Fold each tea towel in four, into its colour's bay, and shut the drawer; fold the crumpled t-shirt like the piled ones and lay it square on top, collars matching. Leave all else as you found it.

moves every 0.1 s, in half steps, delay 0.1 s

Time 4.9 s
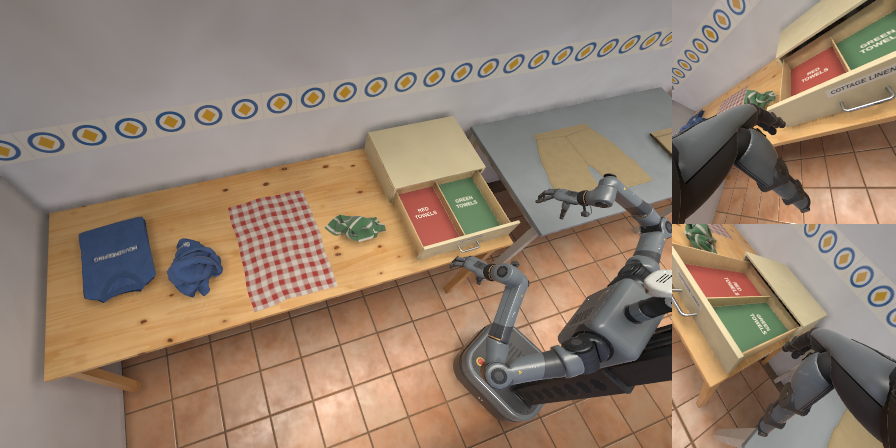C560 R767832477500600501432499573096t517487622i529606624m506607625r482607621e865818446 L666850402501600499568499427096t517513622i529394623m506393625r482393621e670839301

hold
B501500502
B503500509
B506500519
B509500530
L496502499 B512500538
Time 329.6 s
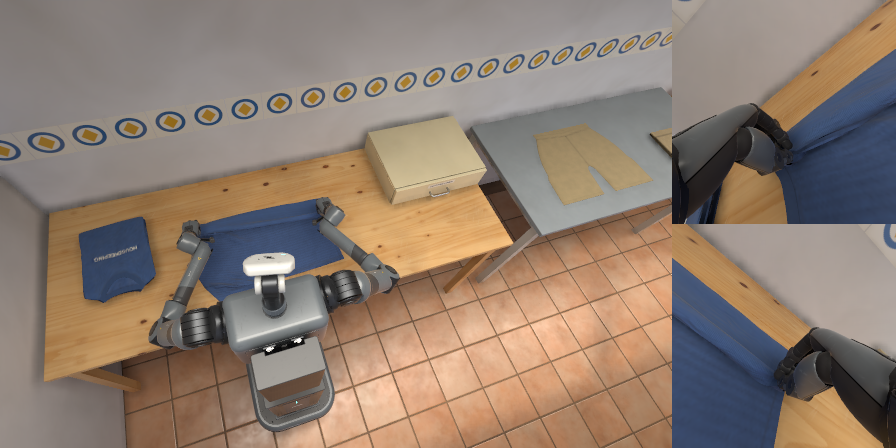C560 R512883487496599514468486594000t515542622i524553624m506560624r486560622e574831384 L374883448495599514532514406001t517458622i525439624m506442625r486441621e380838329

Rt501485501i501512500m500508500r499507499 Lt499515500i501492500m500490499r499491500
Rt501495500m500503500 Lt500505500i500498500m500496500
hold
Lm500501500
Lm500501500
hold
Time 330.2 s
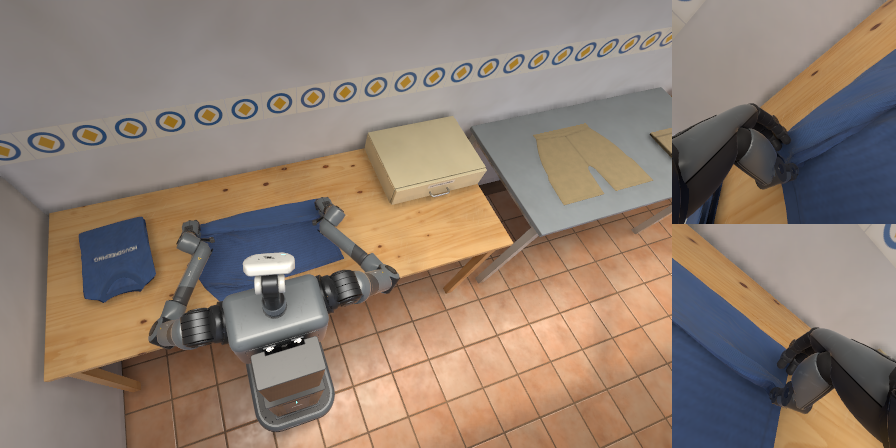C560 R512883487496599514468486594030t517523623i526570624m506570624r485571621e574831384 L374883448495599514532514406030t517477623i526430624m506430624r485430621e379838329

hold
R500482500 L500480500
R499460502 L500460500
R499436502 L500438500
R499424498498500499500 L501424498498500499500
R495420495494500498500 L505416497495500497500
R492420492492500498500 L510418494493500496500
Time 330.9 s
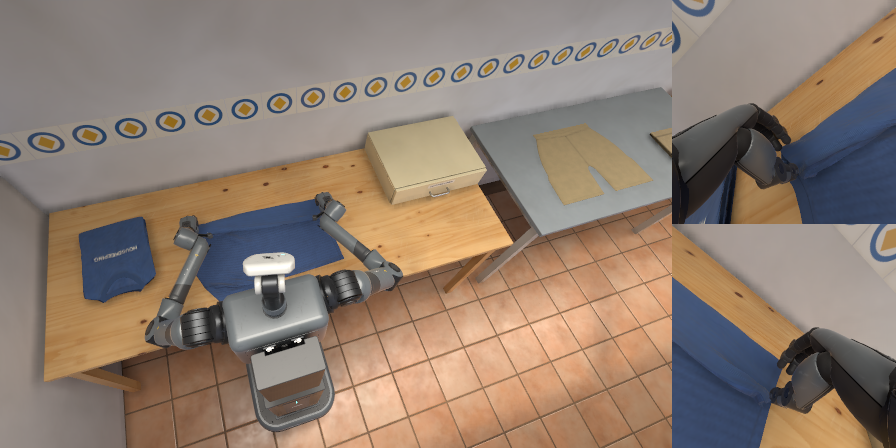C560 R512871487496599513469486594030t517523623i526570624m506570624r485571621e577827385 L374871448495599513532514406030t517477623i526430624m506430625r485430621e376836330

R489420487492500498500e514464524 L515418491492500498500
R486420484492500500500 L520420489492500498500
R484422481492500498500 L520420489492500498500
R484422481492500498500 L522422489492502498500
R480424480494500498500 L522422487494502498500
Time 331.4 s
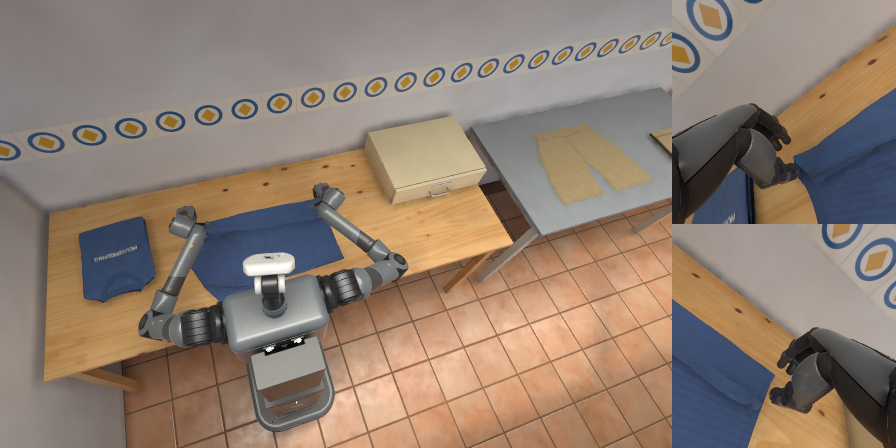C560 R509849483498600507469493595030t517523623i526570624m506570624r485571621e580818392 L378849446498600507532507406030t517477623i526430624m506430625r485430621e372831335

R478426480494500498500 L520424487497500497500
R477426477 L522424487497500497500e486476527
R473424476496498499500 L523424485496500499500
R471426476496498499500 L525426484494500498500
R469430475496500499500 L524430486
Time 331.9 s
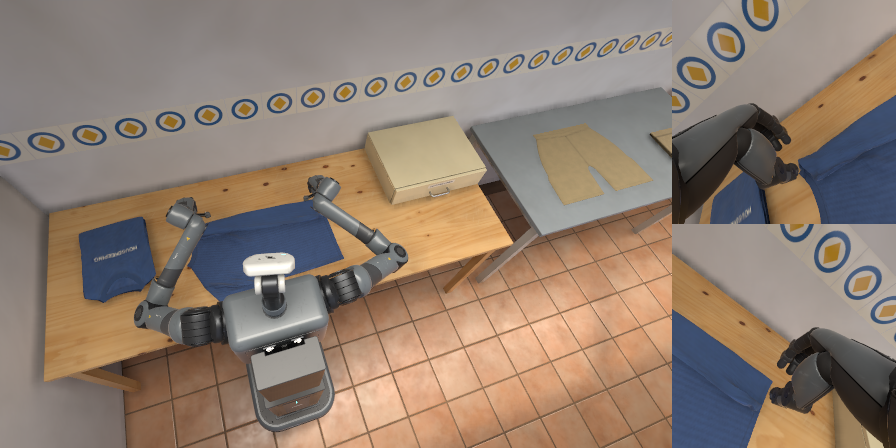C560 R503829477499600502468497595030t517523623i526570624m506570624r485571621e578813399 L384829442499600503531503405030t517477623i526430624m506430625r485430621e369825342

R473442478496500499500 L522442487496500499500
R480456482496500499500 L517458490
R490476491 L510478494
R497492497 L502492499
hold
